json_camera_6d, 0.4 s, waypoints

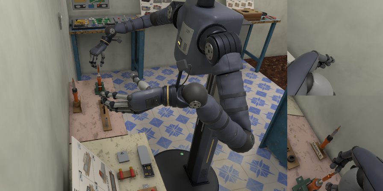R -280 -184 1425, -11 86 49, -66 30 -68, 30, tips 15 24 125, 24 69 125, 7 69 125, -10 41 65, -21 39 60. L -73 -29 693, -73 -37 58, 68 -53 51, 96, tips 15 12 123, 21 -106 124, 4 -106 125, -13 -107 122, -28 -104 102. Base. Camera 873, 3 -82 -58
{"right": {"position": [-0.280, -0.184, 1.425], "rotation": [0.739, 0.400, -0.542, -0.665, 0.304, -0.683], "gripper": 0.030, "thumb": [0.015, 0.024, 0.125], "index": [0.024, 0.069, 0.125], "middle": [0.007, 0.069, 0.125], "ring": [-0.010, 0.041, 0.065], "little": [-0.021, 0.039, 0.060]}, "left": {"position": [-0.073, -0.029, 0.693], "rotation": [-0.113, -0.765, -0.634, 0.678, -0.526, 0.513], "gripper": 0.096, "thumb": [0.015, 0.012, 0.123], "index": [0.021, -0.106, 0.124], "middle": [0.004, -0.106, 0.125], "ring": [-0.013, -0.107, 0.122], "little": [-0.028, -0.104, 0.102]}, "base": [0.000, 0.000, 0.000]}

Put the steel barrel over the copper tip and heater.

{"right": {"position": [-0.268, -0.192, 1.372], "rotation": [0.740, 0.399, -0.541, -0.663, 0.302, -0.685], "gripper": 0.030, "thumb": [0.015, 0.025, 0.124], "index": [0.024, 0.070, 0.125], "middle": [0.006, 0.069, 0.125], "ring": [-0.010, 0.040, 0.065], "little": [-0.022, 0.039, 0.059]}, "left": {"position": [-0.072, -0.029, 0.693], "rotation": [-0.112, -0.764, -0.636, 0.687, -0.522, 0.505], "gripper": 0.096, "thumb": [0.015, 0.012, 0.123], "index": [0.021, -0.106, 0.124], "middle": [0.004, -0.106, 0.125], "ring": [-0.013, -0.107, 0.122], "little": [-0.028, -0.104, 0.102]}, "base": [0.001, 0.000, 0.000]}
